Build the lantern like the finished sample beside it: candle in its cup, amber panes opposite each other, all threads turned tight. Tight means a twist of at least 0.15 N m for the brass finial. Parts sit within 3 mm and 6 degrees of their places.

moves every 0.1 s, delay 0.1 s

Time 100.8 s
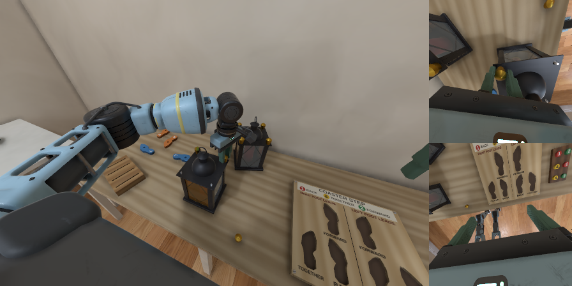C540 R595548282500600501592501461110e612487207 L510601346500600501415500448023e435551327 E523540

L500502500498561500500
L500502500498561500500
L500502500499560500500e500498500
L500502500499561500500
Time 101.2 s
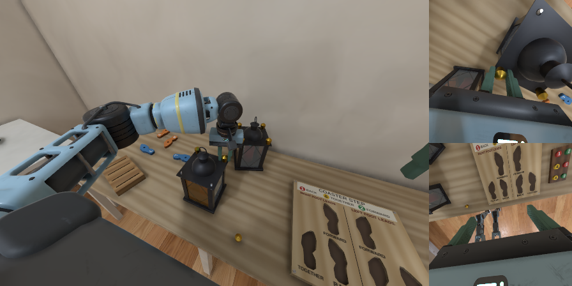C540 R595548282500600501592501461110e613487208 L510601347500600500406500533023e435550327 E523540

L500502500499561500500
L500501500499560500500
L500501500499560500500e500498500
L500501500499560500500
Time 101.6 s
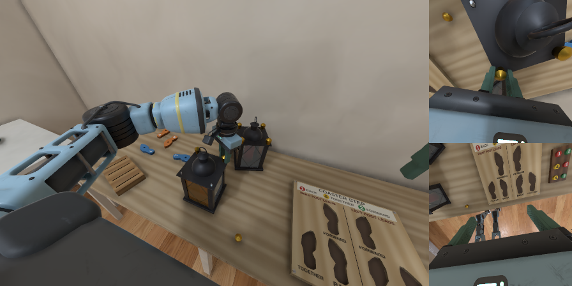C540 R595548282500600501592501461110e613487207 L510601347500600500467500594023e435550327 E523540

L500501500499560500500
L500501500499560500500e500498500
L500501500499560500500
L500501500499560500500
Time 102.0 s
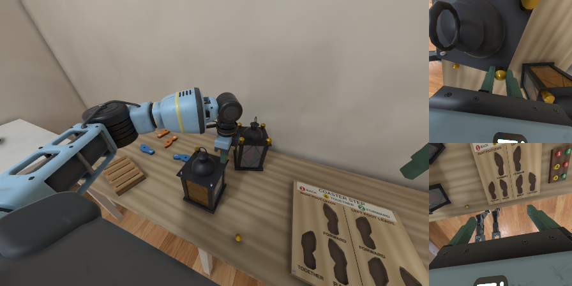C540 R595549282500600501592501461110e613487208 L510601347500600501553499585023e435549327 E523540

L501501500499560500500e502499501
L501501500499560501500
L501501500499559501500
L501501500499560500500e501498500
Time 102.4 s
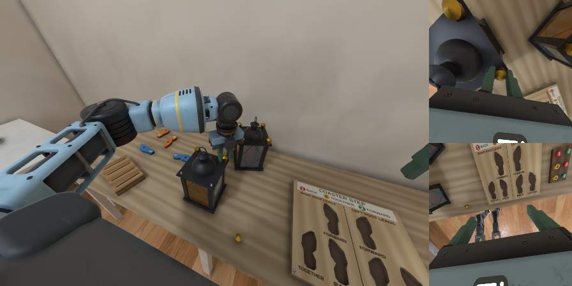C540 R595548282500600500592500461110e612487207 L510601347500600501599500513023e435549327 E523540

L501501500499560500500
L501501500499560500500
L501500500499560500500
L501500500499556500500e501498500
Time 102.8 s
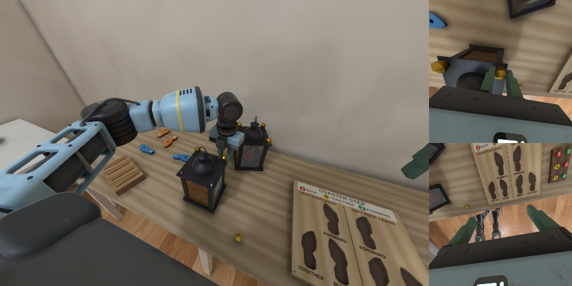C540 R595548282500600501592501461110e612487207 L510601347500600500565500424023e435549327 E523540

L501500500500535500500
L501500500500513500500
hold
hold
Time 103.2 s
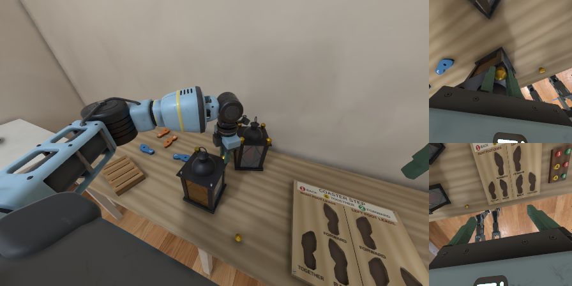C540 R595548282500600501592501461110e612487207 L510601347500600500538500407023e436548327 E523540

L501500500500500500512
hold
hold
hold
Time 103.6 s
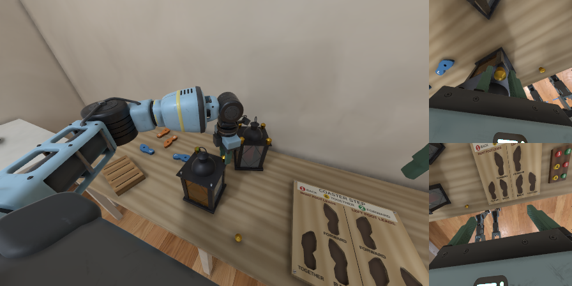C540 R595548282500600501592501461110e612487207 L510601346500600500538500407035e436548327 E523540

L499500500500496500500
L499500500500476500500
L499501500500455500500
L500501500500445500500e499500500
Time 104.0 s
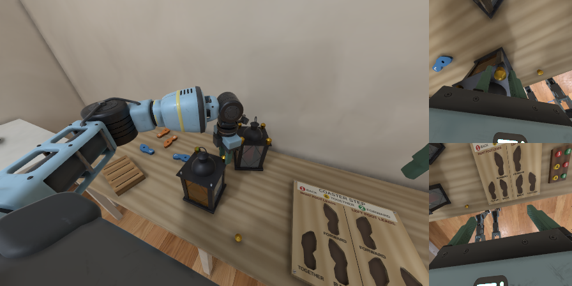C540 R595548282500600501592501461110e612487207 L510601346500600500566500425035e435549327 E523540

L500500500501443500500
L500499500501443500500
L500500500500442500500e500500500
L500500500500442500500
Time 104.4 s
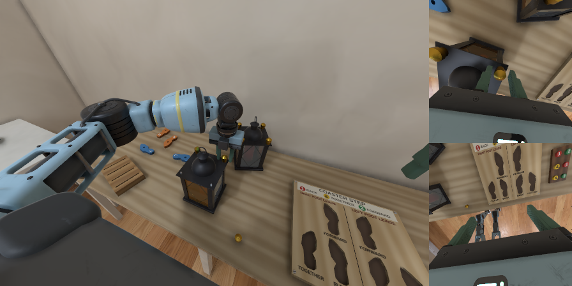C540 R595548282500600501592501461110e612487207 L510601346500600500600500500035e435549327 E523540

L500500500500442501500
L500501500500443501500e499500499
L500500500501443500500
L500499500501443500500
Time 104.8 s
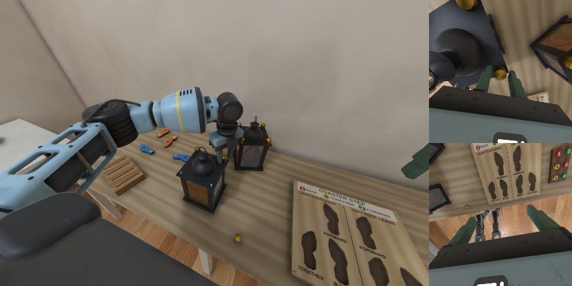C540 R595548282500600501592501461110e612487207 L510601347500600500573500568035e435549327 E523540

L500501500500442500500
L500500500500442500500e502499501
L500500500500443501500
L500500500500443501500
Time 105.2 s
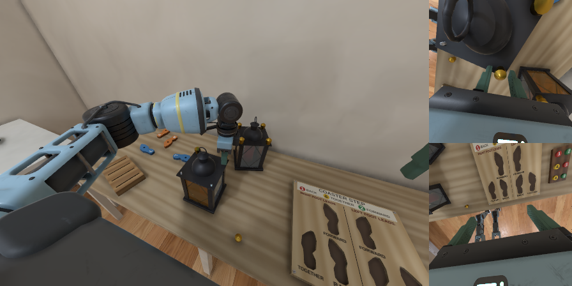C540 R595548282500600500592500461110e612487207 L510601346500600500497500600035e435549327 E523540

L500500500501443500500
L500500500501443500500e499500500
L500500500500442500500
L500500500500442500500
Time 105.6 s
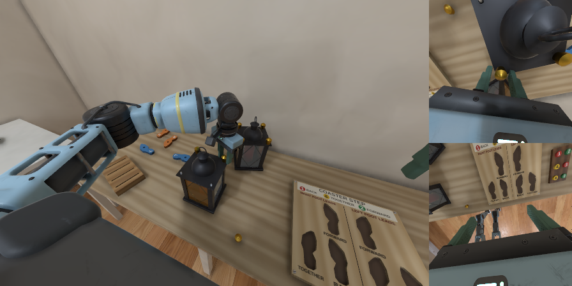C540 R595548282500600501592501461110e612487207 L510601346500600500416500555035e435550327 E523540

L500500500500443500500e500500500
L500500500500443500500
L500500500501443500500
L499501500501443501500e500501500
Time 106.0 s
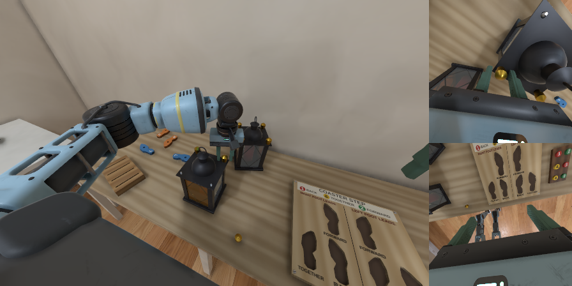C540 R595548282500600501592501461110e612487207 L510601346500600500404500473035e435551327 E523540

L500500500500443500500
L500499500500442500500
L500500500500442500500e501501500
L500500500501443500500
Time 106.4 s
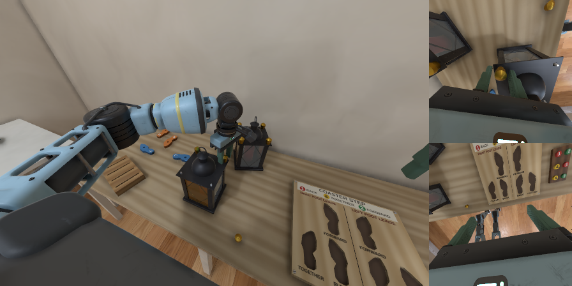C540 R595548282500600501592501461110e612487207 L510601346500600500457500410035e435551327 E523540

L500500500501460500500
L500501500500483500464
L500500500500496500500
hold
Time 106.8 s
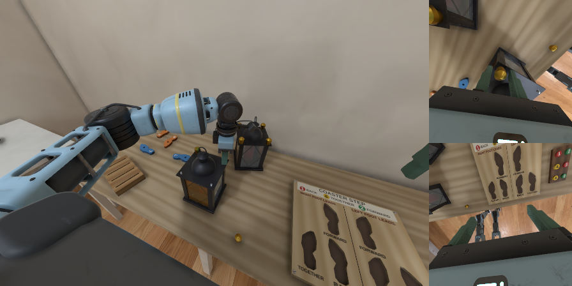C540 R595548282500600501592501461110e612487207 L510601346500600500492500400024e435552327 E523540

hold
L500500500500501500500
L500500500500517500500
L500500500500540500500e500496500
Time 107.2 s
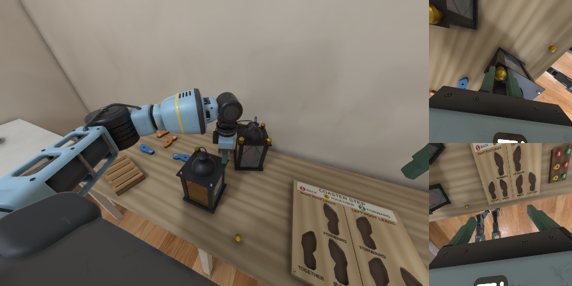C540 R595548282500600501592501461110e612487207 L510601346500600500482500402023e435552327 E523540

L500500500500554500500
L500500500499557500500
L500500500499557500500
L500500500499557500500e500497500
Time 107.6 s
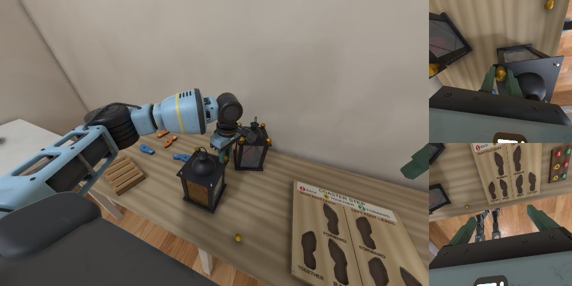C540 R595548282500600501592501461110e612487207 L510601347500600500416500445023e435552327 E523540

L500500500499558500500
L500500500499558500500
L500500501499557500500e500497500
L500500501499557500500
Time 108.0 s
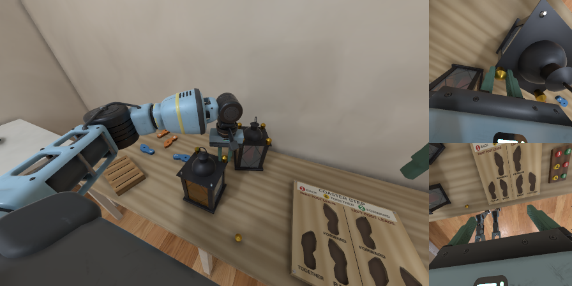C540 R595548282500600501592501461110e613487208 L510602347500600500407500537023e435551327 E523540

L501500501499557500500
L501500500499557500500
L501500500500558499500e501497501
L501500500499558499500
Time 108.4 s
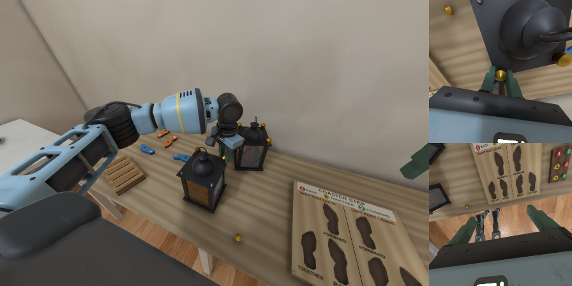C540 R595548282500600500592500461110e613487207 L510601347500600500457500590023e435550327 E523540

L501500500499557500500
L501500500499558500500
L501500500499558499500e500497500
L501500500499558500500
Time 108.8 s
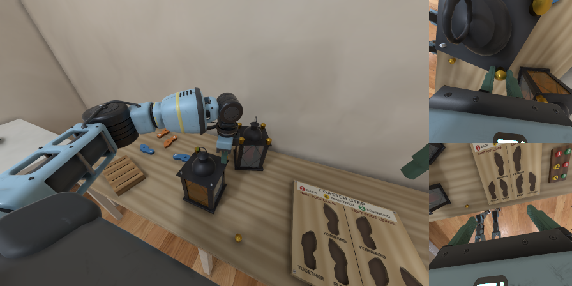C540 R595548282500600501592501461110e613487207 L510602347500600501549499587023e435550327 E523540

L501500500499557500500
L501500500499557500500
L501500500499557500500e501498500
L501500500499558500500
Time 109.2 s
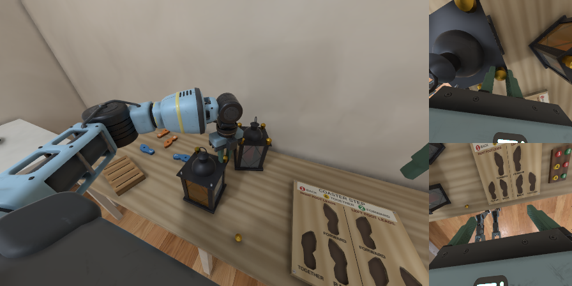C540 R595548282500600501592501461110e613487207 L510602347500600501598500521023e435549327 E523540

L501500500499558500500
L500500500499557500500e502498501
L500500500499557500500
L500500500499558500500
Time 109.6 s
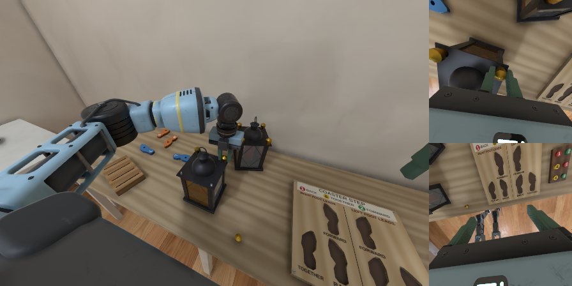C540 R595548282500600500592500461110e612487207 L510601347500600500586500449023e435548327 E523540

L500500500499558500500
L500500500499547500500e501497500
L500500500500524500500
hold
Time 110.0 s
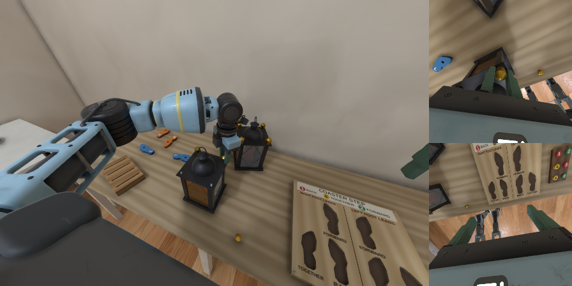C540 R595548282500600501592501461110e612487207 L510602347500600500538500408023e435548327 E523540

hold
hold
L500500500500500500512
hold
hold
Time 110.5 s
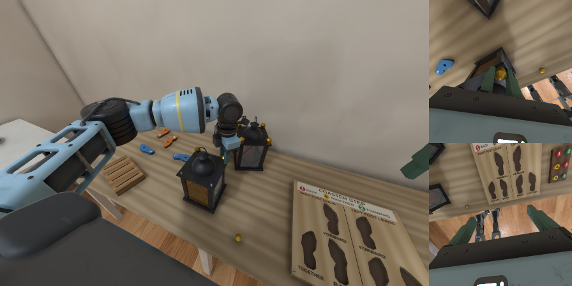C540 R595548282500600501592501461110e612487207 L510602347500600500538500407035e435548327 E523540

hold
L500500500500489500500
L500500500500467500500
L500500500500450500500
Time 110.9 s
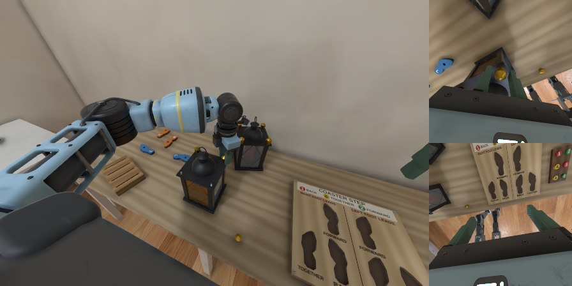C540 R595548282500600501592501461110e612487207 L510601347500600500549500413035e435548327 E523540

L500500500500444500500e500500500
L500500500501443500500
L500499500501443500500
L500500500500443500500e500500500
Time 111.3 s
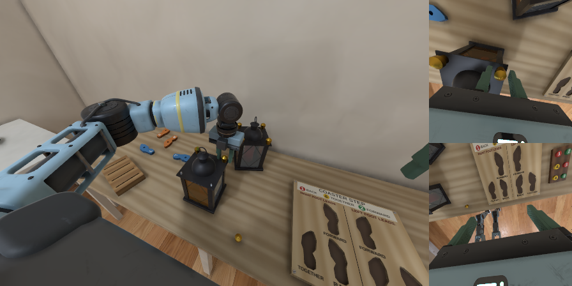C540 R595548282500600501592501461110e612487207 L510602347500600500599500487035e435549327 E523540

L500500500500442500500
L500500500500442501500
L500500500500442501500e501500500
L500500500501443500500
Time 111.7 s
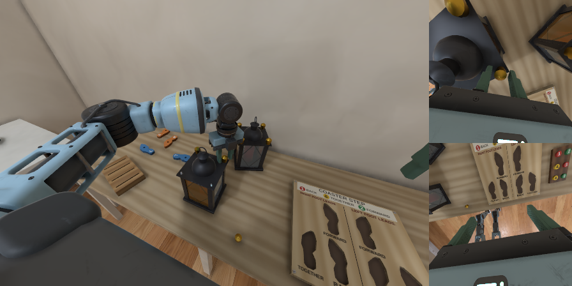C540 R595548282500600501592501461110e612487207 L510602347500600500581500558035e436549327 E523540

L500500500501443500500
L500500500500443500500e500501500
L500500500500442500500
L500500500500442500500
